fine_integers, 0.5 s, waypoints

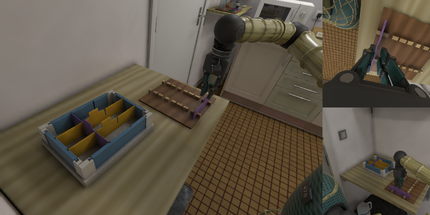R 544 -227 107, 0 1 -100, 100 -5 0, 16. Camera 427 373 471, 36 -69 -63, -84 -53 10
54398,-22651,10659,-22764,-21609,-68,1600

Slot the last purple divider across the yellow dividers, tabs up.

54756,-22738,5619,-22853,-21627,-7,1600
